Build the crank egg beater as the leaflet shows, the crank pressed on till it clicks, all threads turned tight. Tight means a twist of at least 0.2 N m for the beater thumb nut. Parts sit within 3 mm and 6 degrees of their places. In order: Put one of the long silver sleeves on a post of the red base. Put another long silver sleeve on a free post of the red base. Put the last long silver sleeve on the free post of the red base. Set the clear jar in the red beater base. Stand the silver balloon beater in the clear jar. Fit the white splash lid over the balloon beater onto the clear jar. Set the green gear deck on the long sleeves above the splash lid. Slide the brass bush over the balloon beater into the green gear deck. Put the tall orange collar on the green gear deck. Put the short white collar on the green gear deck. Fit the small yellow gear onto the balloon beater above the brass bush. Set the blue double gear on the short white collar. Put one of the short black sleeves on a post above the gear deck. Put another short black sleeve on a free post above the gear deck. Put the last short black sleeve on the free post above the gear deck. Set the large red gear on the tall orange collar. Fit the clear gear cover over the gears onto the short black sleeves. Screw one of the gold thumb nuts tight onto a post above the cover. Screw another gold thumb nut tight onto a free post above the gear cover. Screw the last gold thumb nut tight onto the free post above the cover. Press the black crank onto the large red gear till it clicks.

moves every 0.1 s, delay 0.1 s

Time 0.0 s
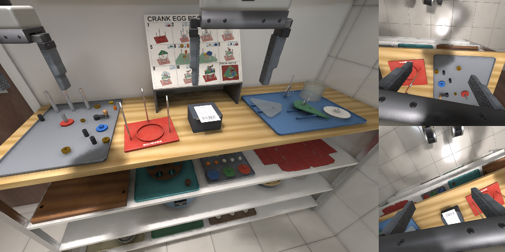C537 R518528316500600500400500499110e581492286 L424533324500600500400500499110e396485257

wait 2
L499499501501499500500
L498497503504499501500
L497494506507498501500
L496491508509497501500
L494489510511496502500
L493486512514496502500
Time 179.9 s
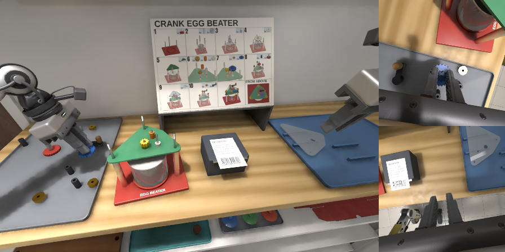C537 R573551313493594533598500519018e627526250 L429581330530595505515501401016e379534263

L535467488499511500500
L539471493500511500500
L542475497500512499500
L544477501500512499500
L545480503500511500500
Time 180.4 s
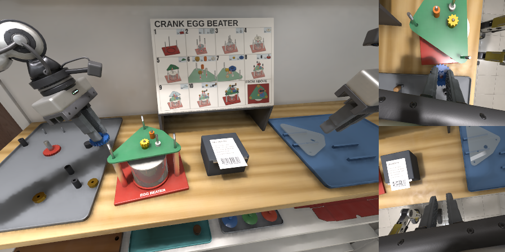C537 R573551313493594533598500519018e627526250 L448564324530595499494500400016e385528272

L545482504500510500500e530485529
L542485505500510500500
L536489505500509500500
L523500503
L509509501
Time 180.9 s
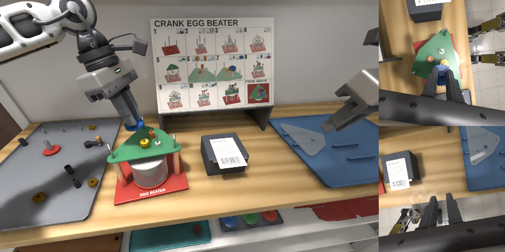C537 R573551313493594533598500519018e627526250 L471555326529595492475500403016e400522287

L502509500500500499500
L500504500
hold
hold
L508501498
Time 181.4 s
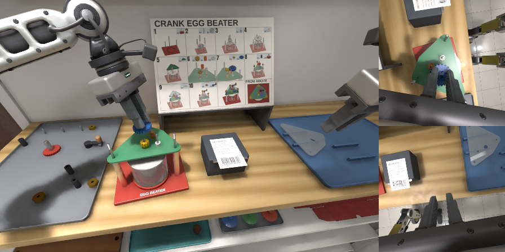C537 R573551313493594533598500519018e627526250 L473558327530595492474500403016e402523288

L517502496
L521504495
L519506495
L511507497
L504507499
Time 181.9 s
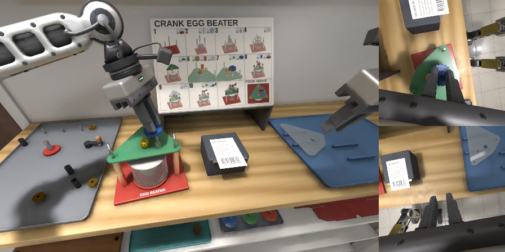C537 R573551313493594533598500519018e627526250 L481560324529595492474500403016e406524291

L500507500
L499506500
L500504500
hold
hold
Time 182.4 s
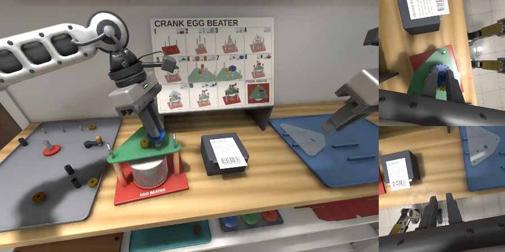C537 R573551313493594533598500519018e627526250 L482563324530595492474500403016e406525291

hold
L500504500
L500509500
L500510500
L500509500
L500507500
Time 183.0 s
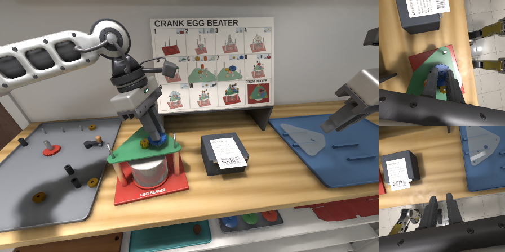C537 R573551313493594533598500519018e627526250 L482566324530595492474500403016e405526291

L500506500
L500504500
hold
hold
L500501500500500500513
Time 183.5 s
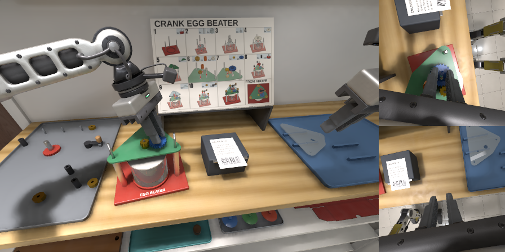C537 R573551313493594533598500519018e627526250 L482568325530595492474500403016e405527291

hold
hold
hold
L500495500
L500486500
L496476499500499500503
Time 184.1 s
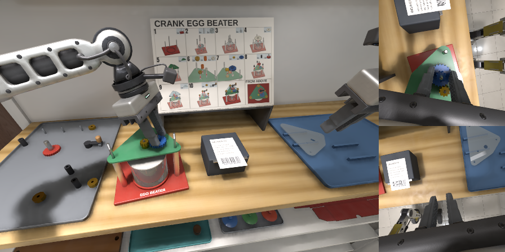C537 R573551313493594533598500519018e627526250 L482568324530595492474500403029e405527291

L490470495500498501500
L479474491500495500500
L465489485500492500500
L456501481500489500500e461501467
L454505480500488500500
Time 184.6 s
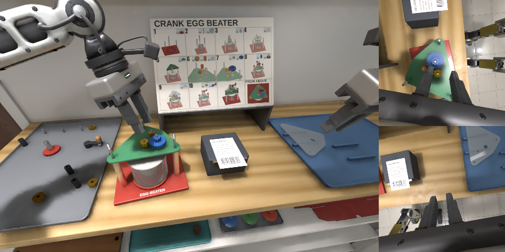C537 R573551313493594533598500519018e627526250 L472556321530595495481500402032e398523285

L454506481500488500500
L454507482499488500500
L453509485499488500500
L452510489499488500500
L453514496500488501500
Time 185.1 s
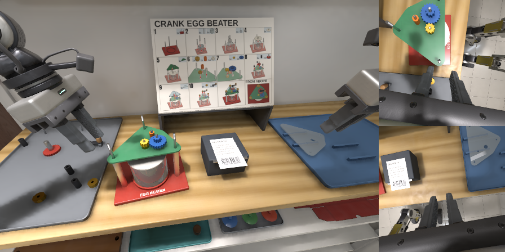C537 R573551313493594533598500519018e627526250 L445561310531595502506500400032e377528259

L455518505500489501500
L461526511500491500500
L470535513500492500500
L481541510500494500500
L490542506
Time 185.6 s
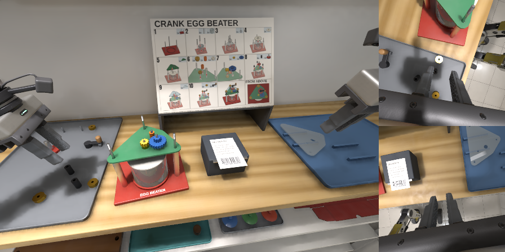C537 R573551313493594533598500519018e627526250 L425575314530595508524500403032e373533248

L496536502
L498527501
L499516500
L500507500
hold
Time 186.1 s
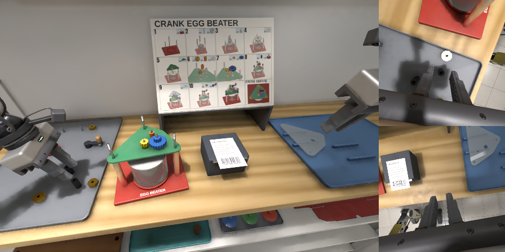C537 R573551313493594533598500519018e627526250 L423589315530595508525500403032e373536247

hold
hold
L500506500
L500514499
L500519499
L500520499
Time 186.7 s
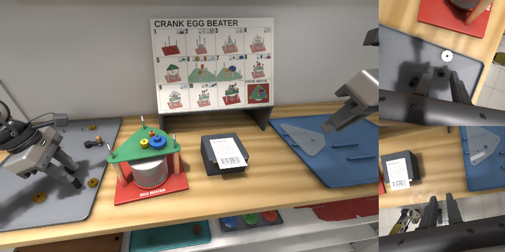C537 R573551313493594533598500519018e627526250 L423592315530595508525500403032e373536247

L500518499
L500514499e500499502
L500508500
L500502500500500500500
hold
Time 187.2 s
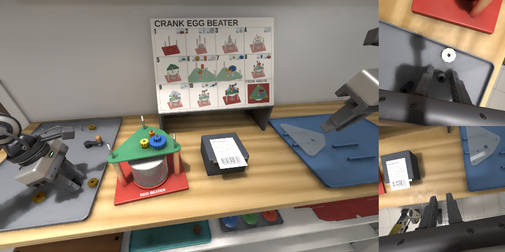C537 R573551313493594533598500519018e627526250 L423600315530595508525500403032e373537247

L500500500
L500500500500500500468
hold
hold
hold
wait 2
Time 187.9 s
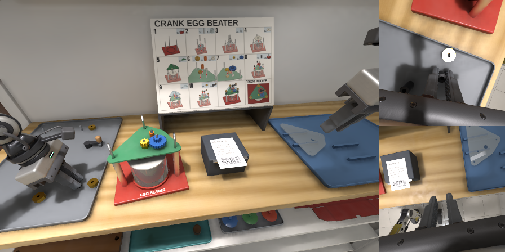C537 R573551313493594533598500519018e627526250 L423601315530595508525500403014e373537247

L500490500
L502480499
L511471495
L522467490
L531465485499501500500
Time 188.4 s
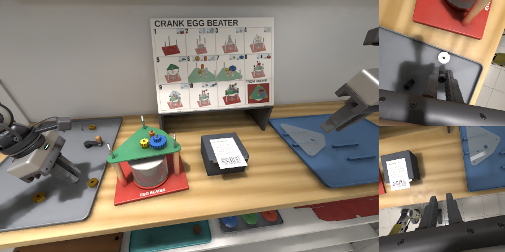C537 R573551313493594533598500519018e627526250 L426591313530595508525500403014e372535247

L536467482
L538468482500501500500
L538468483500501500500
L540468486
L542469490499501500500e513486532
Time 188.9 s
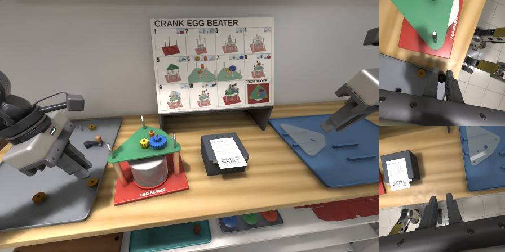C537 R573551313493594533598500519018e627526250 L445573304529595508524500403014e374532252

L544471497e519482538
L544473505500502499500e526481541
L544476514
L543479521
L542483528500501500500
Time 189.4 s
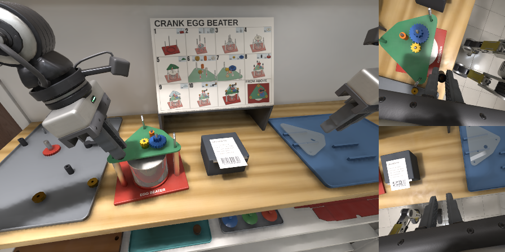C537 R573551313493594533598500519018e627526250 L471557307530595506522499402014e390522277

L540486532
L537489532
L531493528
L520502518501501499500
L509511509
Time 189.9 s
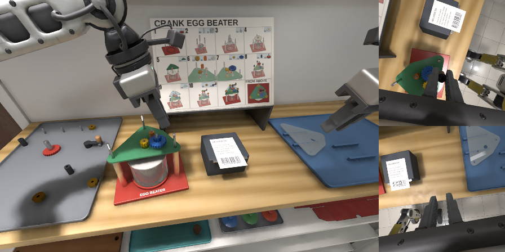C537 R573551313493594533598500519018e627526250 L488552321530595505521499402014e406518290

L502510504
hold
hold
hold
L505503500
L510506501
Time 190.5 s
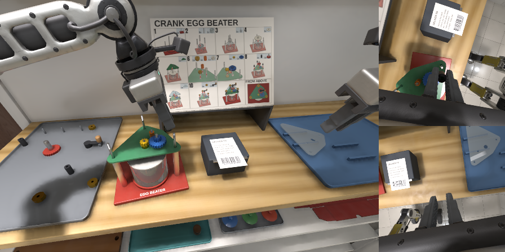C537 R573551313493594533598500519018e627526250 L490555323530595506520500402014e408519292

L509508501
L503508500
L500507500
L499506500
L500504500
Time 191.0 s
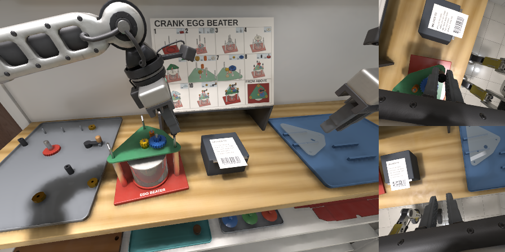C537 R573551313493594533598500519018e627526250 L493559323530595506520500402014e410521293

hold
hold
L500509500e500500500
L500517500
L500519500
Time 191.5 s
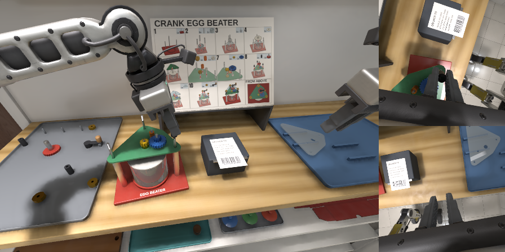C537 R573551313493594533598500519018e627526250 L493561323530595506520500402014e410521293

L500519500
L500514500
L500510500
L500506500
hold
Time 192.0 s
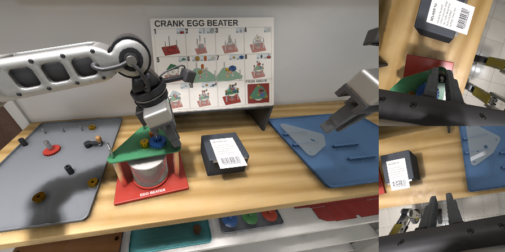C537 R573551313493594533598500519018e627526250 L493570323530595506520500402014e409525293

hold
L500501500500500501513
hold
L500500500
hold
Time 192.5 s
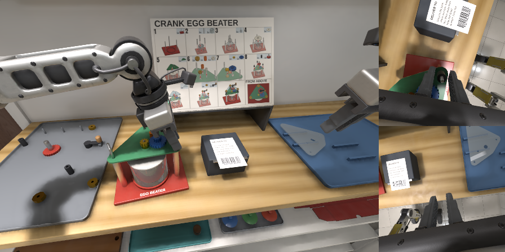C537 R573551313493594533598500519018e627526250 L493571323529595506520500402027e410525293

L500494500
L500485500
L499473500500500500505
L496462500
L483464501500498500500
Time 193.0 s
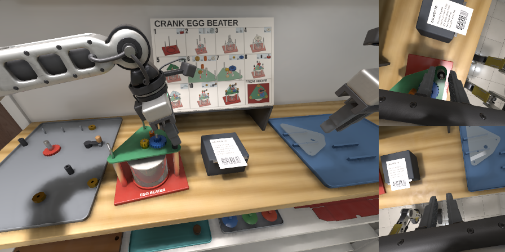C537 R573551313493594533598500519018e627526250 L492564323529595506520500402031e410522293

L463479502500496501500
L449493502500495502500
L445499502499495503500
L445501501499495503500e469502474
L446502502499495503500
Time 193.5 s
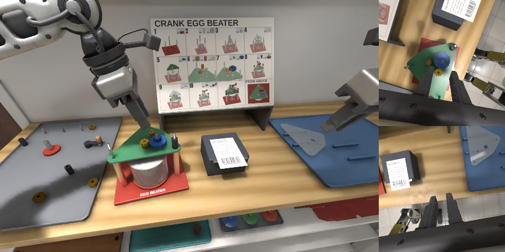C537 R573551313493594533598500519018e627526250 L470554324526596508527500404032e394520281

L445501502499495503500
L445501502499495503500
L445501502499495503500
L445501502499495503500
L446501502499495503500
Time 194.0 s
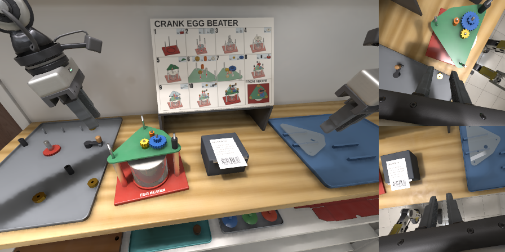C537 R573551313493594533598500519018e627526250 L443555325521597509536500407032e384523270

L446502502499495503500
L449510502499495503500
L455523502499495502500
L467536501499496502500e492509484
L482547501e494510488
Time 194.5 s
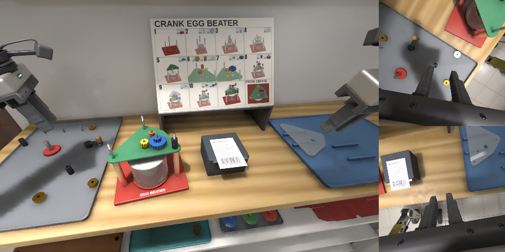C537 R573551313493594533598500519018e627526250 L415560326516598508544500410032e377527259

L493550501e496511492
L498550500
L500542500
L500531500
L500518500
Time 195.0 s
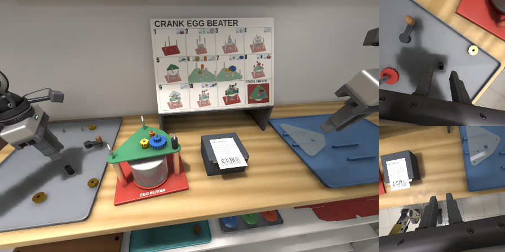C537 R573551313493594533598500519018e627526250 L410585326515599508545500411032e375533255

L500507500
hold
hold
hold
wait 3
L501507500
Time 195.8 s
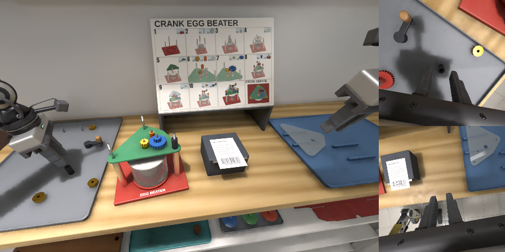C537 R573551313493594533598500519018e627526250 L410590326515598508546501411032e375534255

L501514500
L500519500
L500521500499501500500
L500519500
L500516500
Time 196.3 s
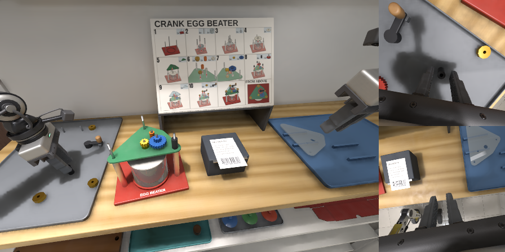C537 R573551313493594533598500519018e627526250 L410599326515599507545500411032e375536256

L500508500
hold
L500500500
L500500500500500500468
hold
hold
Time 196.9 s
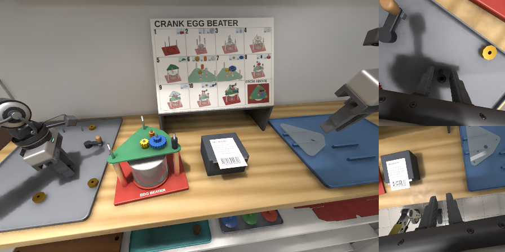C537 R573551313493594533598500519018e627526250 L410601326515599507545500411023e376537256

hold
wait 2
L500491500
L502481500
L509472497
L517467494500501500500
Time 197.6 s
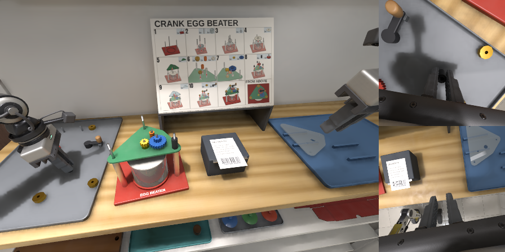C537 R573551313493594533598500519018e627526250 L411597326515599507545500411015e375536256

L526464492
L532465490500501500500
L535466489e505488510
L536466488500502499500e507486513
L535465488
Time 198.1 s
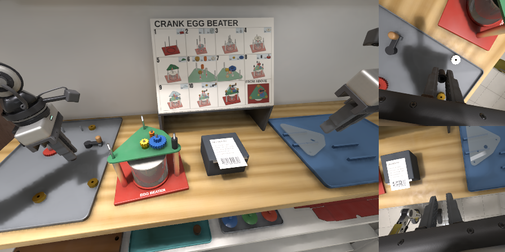C537 R573551313493594533598500519018e627526250 L425579322515599508544500410015e376531258

L535466489499501500500
L535466489499501500500
L535466489500502500500
L533468490
L529475491
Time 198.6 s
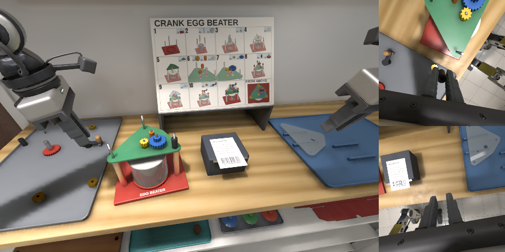C537 R573551313493594533598500519018e627526250 L446558315515599507541500409015e383522269

L519491494
L509505497
L503508499
hold
hold
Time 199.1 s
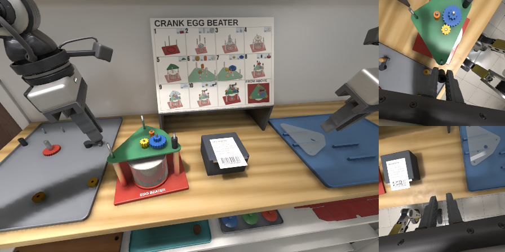C537 R573551313493594533598500519018e627526250 L453555312516599507540500409015e386521272

hold
L506503504
L512507506499501500500
L510509505
L504509502500500500500
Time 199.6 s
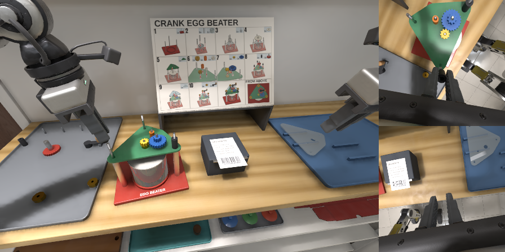C537 R573551313493594533598500519018e627526250 L456558314516599506540499408015e388521275

L500507500
L499506500
L499506500
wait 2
L500505500
L500503500500500500500
L500503502
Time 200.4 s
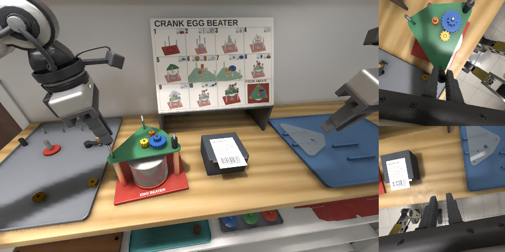C537 R573551313493594533598500519018e627526250 L456559315516599507540500408015e387522275

L500503503
L499503502e500497499
L498503501
L498503500
L498503499
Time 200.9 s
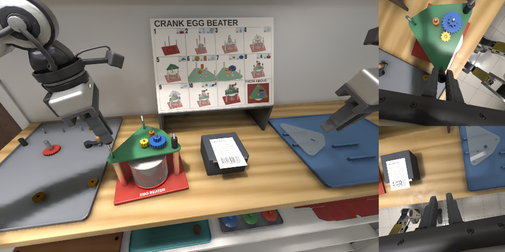C537 R573551313493594533598500519018e627526250 L456559315516598507540500408015e387521274

L498503498
L498503497
L499503497
L501500499
L502500499
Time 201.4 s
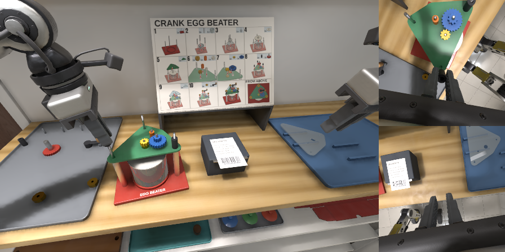C537 R573551313493594533598500519018e627526250 L456559314516598507540500408015e387521274

L502500499
L503500499
L503500500
L504500501499501499500
hold
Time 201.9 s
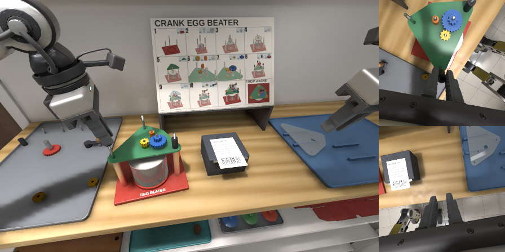C537 R573551313493594533598500519018e627526250 L456559314515599507540500408015e388521275

L503499502
L502499502
L502500502
L501500502
L501500501
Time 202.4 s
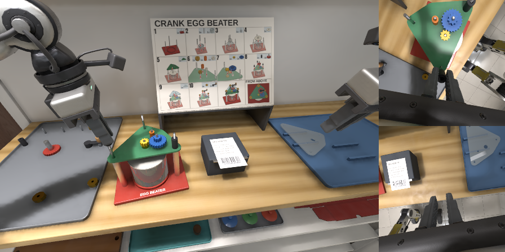C537 R573551313493594533598500519018e627526250 L456559315515599506540499408015e388521275

L501499500
hold
hold
L501509500
L501519500
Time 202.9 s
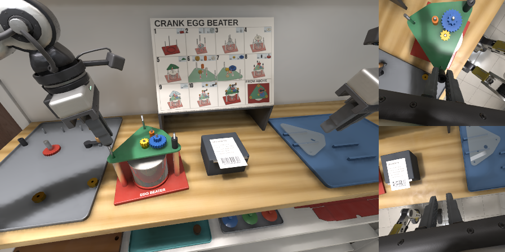C537 R573551313493594533598500519018e627526250 L456560314516599506540500408015e388521274

L501522500
L501520500
L501525500
L501521501
L501506500
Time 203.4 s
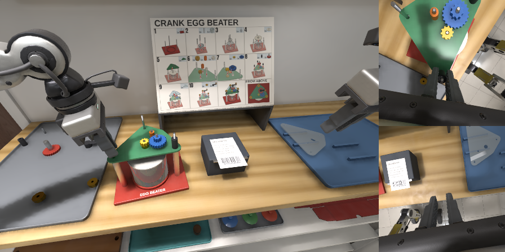C537 R573551313493594533598500519018e627526250 L456570314516599506540499408015e387525274

hold
hold
L501500500500500500513
hold
hold
hold
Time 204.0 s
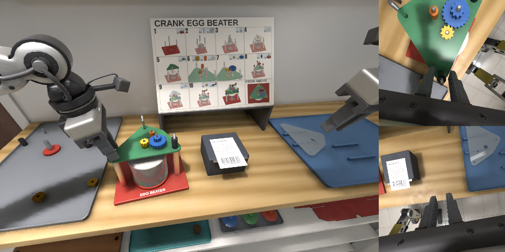C537 R573551313493594533598500519018e627526250 L456570314516598506540499408028e386526274

L500499500
L500491500
L500480500
L499470500
L496465502500498500504
